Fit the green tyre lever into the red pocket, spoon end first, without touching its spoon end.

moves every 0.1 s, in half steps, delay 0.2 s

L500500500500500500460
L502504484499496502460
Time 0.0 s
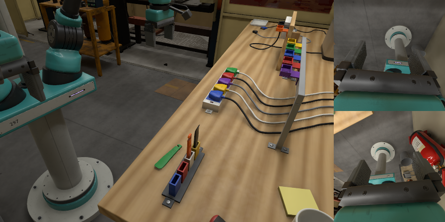C536 R436553323501600500439500421094 L495569452501600500439501421094

L505512462498490503460
L508522434494480505460
L508530413490472510467
L510532404489466512500
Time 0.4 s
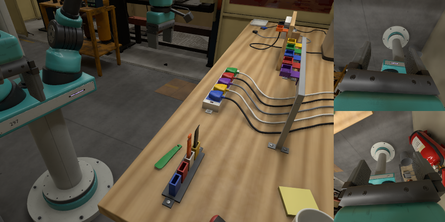C536 R436553323501600500439500421094 L495571445499600498445497416066

L509530411491466513500
L509528418491466513500
L508528423490466515500
L508528423490464515500
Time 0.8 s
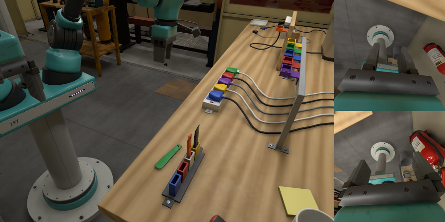C536 R436553323501600500439500421094 L497578425490599490469487406042

L508528427491466513500
L507526431491466516500
L506524433493466517500
L506524436493466517500
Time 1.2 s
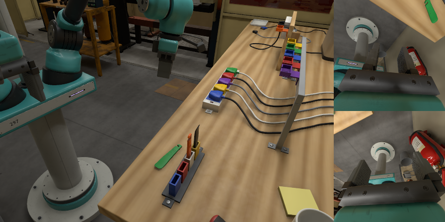C536 R436553323501600500439500421094 L499584409483596479496478402042

L506524436493466517500
L508526440493466517500
L507526441493468517500
L505526445494468518500
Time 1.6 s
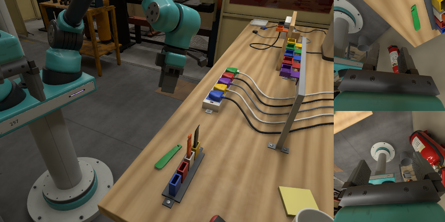C536 R436553323501600500439500421094 L500589395478593470524475406042

L505526445493468520500
L505524447493468520500
L506526450495468521500
L506526450495468521500
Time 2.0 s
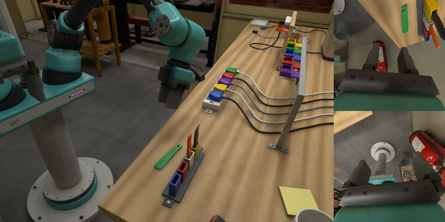C536 R436553323501600500439500421094 L501595383473588460549477416042

L506528453495468521500
L504528456497470522500
L505528459497470522500
L504532463495470524500
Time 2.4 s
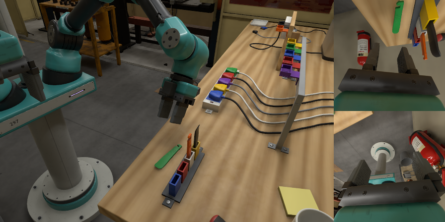C536 R436553323501600500439500421094 L502601373470582451571485431042

L505534469495470524500
L505530476498474520500
L500524486498482516500
L501516496497490510500
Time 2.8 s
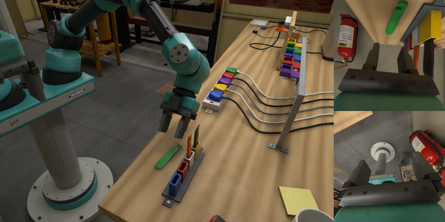C536 R436553323501600500439500421094 L503607366468575442585497448042

hold
L500500500
hold
hold
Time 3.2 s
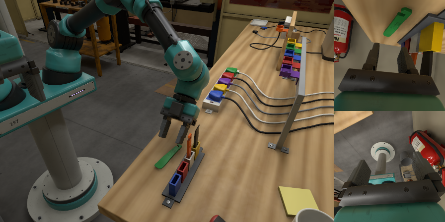C536 R436553323501600500439500421094 L503609365467573440588500452042

L501512498
L503530495501498498500
L505542493
L503540495
L501534498
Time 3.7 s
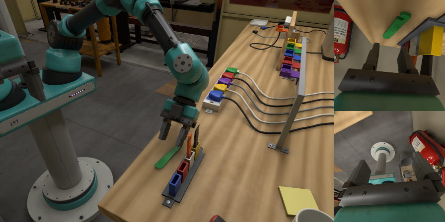C536 R436553323501600500439500421094 L504613365468573440588500453042

L500524500
L500516500
L500510500
hold
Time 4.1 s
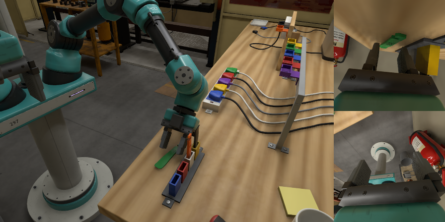C536 R436553323501600500439500421094 L504620364468573440588500453042

hold
L500500500500500500460
L500500500500500500460
L500500500500500500461
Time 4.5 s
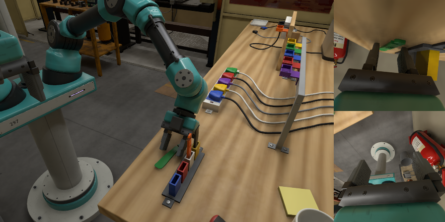C536 R436553323501600500439500421094 L504621364468573440588500453042

hold
hold
hold
hold
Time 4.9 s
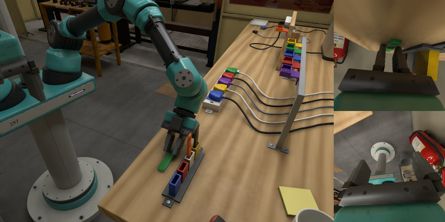C536 R436553323501600500439500421094 L504621364468573440588500453018

hold
L497478500501500498500
L496456502503504495500
L494442505509510487500
L491444506515514479500
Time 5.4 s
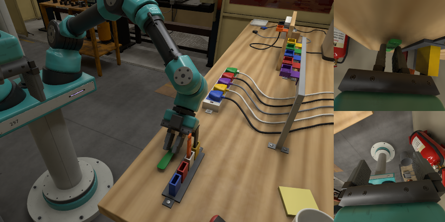C536 R436553323501600500439500421094 L503615365469576442587498451017

L489444505519518474500
L489452505519518474500
L488456506517518473500
L488460504517518473500
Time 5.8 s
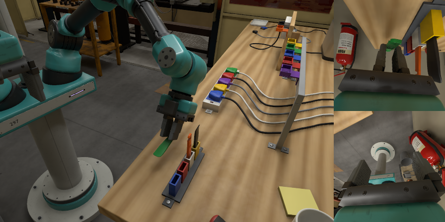C536 R436553323501600500439500421094 L502605366476586454580491441017

L489464502516518474500
L489466502516520474500
L489470502515520472500
L488470499514520473500
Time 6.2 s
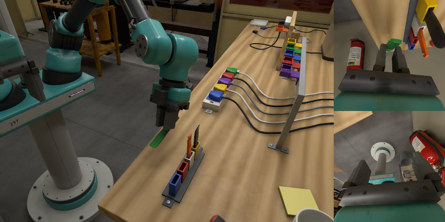C536 R436553323501600500439500421094 L499596367489594468568483429017

L488472499514520473500
L490476497512520472500
L491478496511520474500
L492478497511522474500
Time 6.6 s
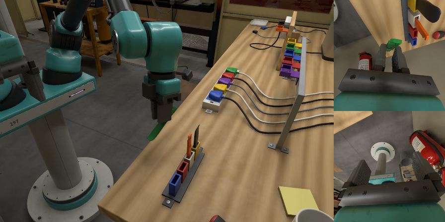C536 R436553323501600500439500421094 L497590366505597478552479418017

L492480494510522473500
L491482491510522473500
L494484491509522474500
L495484489509522474500
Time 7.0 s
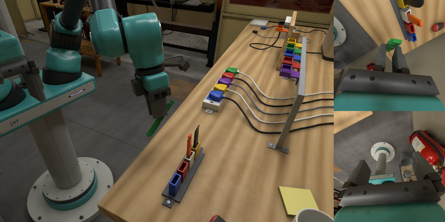C536 R436553323501600500439500421094 L495586365521596483534477409017

L498488489509524474500
L498490486509524474500
L500492486509524474500
L502496484507524473500
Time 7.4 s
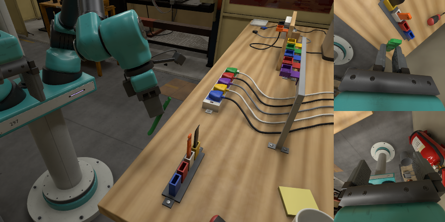C536 R436553323501600500439500421094 L494583362537592484512478403017

L504500481506524475500
L507502480505526476500
L511506478505526476500
L515508476505526476500
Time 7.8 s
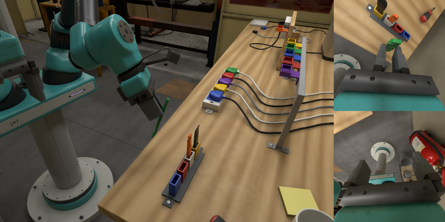C536 R436553323501600500439500421094 L495582358551584480490483402017

L520514472507526476500
L528520468505526476500
L538528463505528476500
L547534462503526478500
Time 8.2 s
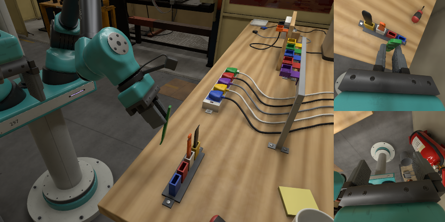C536 R436553323501600500439500421094 L499585352560575473469491405017

L546534466502520484500
L539526476501514488500
L521514488
L507506497
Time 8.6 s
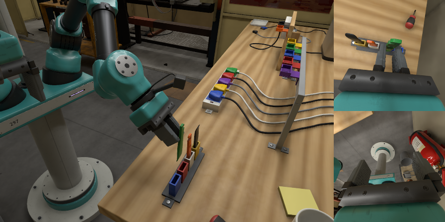C536 R436553323501600500439500421094 L508592345565568465454499411017

L502498501500500500500
hold
hold
L501506498
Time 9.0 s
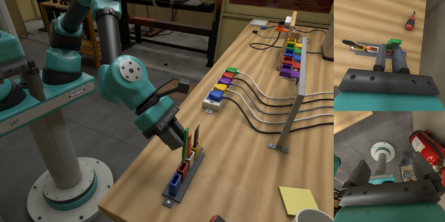C536 R436553323501600500439500421094 L509592345565567465453499412017

L500512497
L500518497
L500520500
L500528500
L500532500
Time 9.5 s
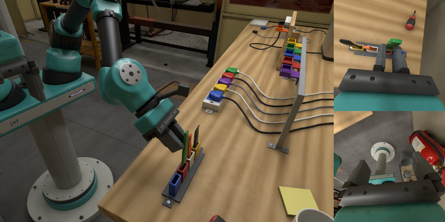C536 R436553323501600500439500421094 L509595344565567465453499412017

L500536500
L500532500
L500530500
L499522502
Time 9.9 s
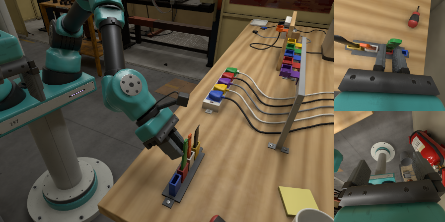C536 R436553323501600500439500421094 L509602344565567465453499412017

L500516500
L500508500
hold
L500502500
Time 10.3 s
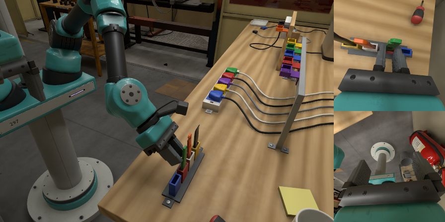C536 R436553323501600500439500421094 L509606344565567465453499412017

hold
hold
L500502500500500500511
hold
hold
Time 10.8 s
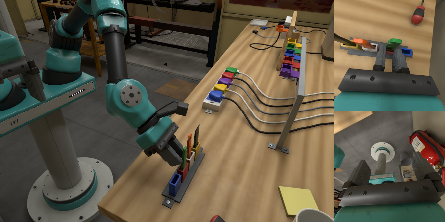C536 R436553323501600500439500421094 L509607345565567465453499412019

hold
L493494503
L484482508
L468462517
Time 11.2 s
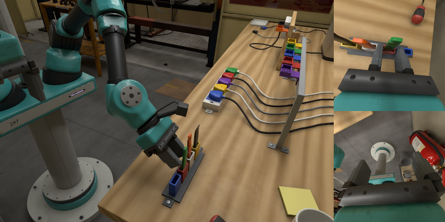C536 R436553323501600500439500421094 L509607345565567465453499412028

L455446525
L451432527
L457422523
L467424518
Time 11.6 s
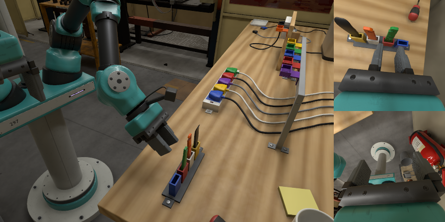C536 R436553323501600500439500421094 L500596349565567465453499412028

L479438512
L490462507
L494484501
hold
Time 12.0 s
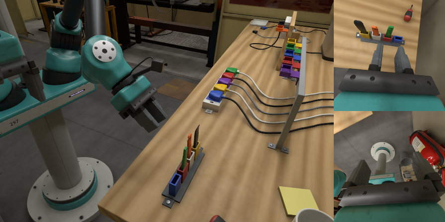C536 R436553323501600500439500421094 L495582352565567465453499412028

L500500500
hold
hold
hold
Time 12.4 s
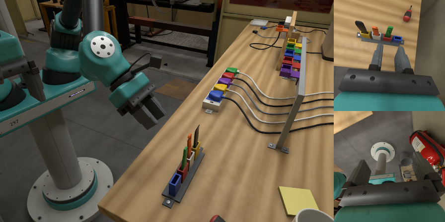C536 R436553323501600500439500421094 L495582352565567465453499412028

hold
hold
hold
hold
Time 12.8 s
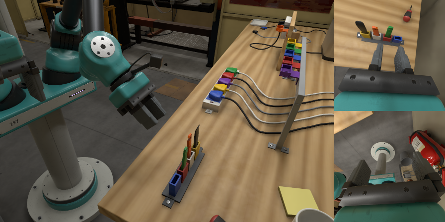C536 R436553323501600500439500421094 L495582352565567465453499412028

hold
hold
hold
hold
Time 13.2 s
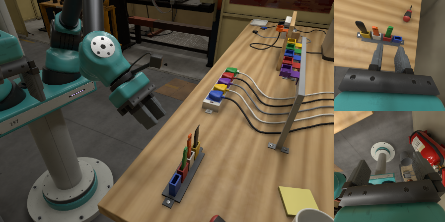C536 R436553323501600500439500421094 L495582352565567465453499412028

done
